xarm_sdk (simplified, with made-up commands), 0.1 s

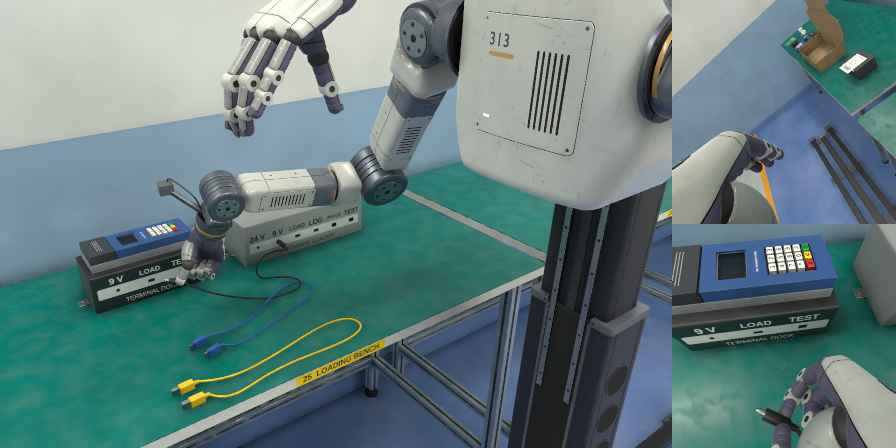R 445 -509 82, 58 13 -81, -42 -80 -43, 0, tips 18 35 106, 19 55 108, 6 45 63, -10 43 56, -22 41 51. L 449 -46 526, 0 0 -100, -100 0 0, 96, tips 15 12 123, 21 -106 124, 4 -106 125, -13 -107 122, -28 -104 102. Base. Camera 742 472 677, -51 -75 -43, -82 57 -1
right.set_servo_cartesian([444.8, -508.7, 82.4, -151.9, -23.9, -39.9])
right.set_gripper_position(0)
right.move_thumb(17.5, 35.3, 106.2)
right.move_index(19.4, 55.3, 108.3)
right.move_middle(6.3, 44.7, 62.5)
right.move_ring(-10.1, 42.8, 56.4)
right.move_little(-21.7, 41.3, 51.0)
left.set_servo_cartesian([448.8, -46.0, 526.2, -180.0, 0.0, -90.0])
left.set_gripper_position(850)
left.move_thumb(15.0, 12.0, 123.1)
left.move_index(21.1, -105.6, 124.2)
left.move_middle(4.0, -106.2, 125.3)
left.move_ring(-12.6, -106.9, 121.5)
left.move_little(-28.2, -104.4, 102.2)
base.move(0.0, 0.0, 0.0)

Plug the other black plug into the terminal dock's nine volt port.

right.set_servo_cartesian([460.0, -516.9, 82.2, -145.9, -23.5, -50.4])
right.set_gripper_position(4)
right.move_thumb(19.2, 50.5, 97.6)
right.move_index(21.5, 40.4, 98.5)
right.move_middle(6.3, 44.8, 62.4)
right.move_ring(-10.6, 42.5, 56.3)
right.move_little(-21.3, 41.3, 51.0)
left.set_servo_cartesian([448.9, -45.7, 526.1, -180.0, 0.0, -90.0])
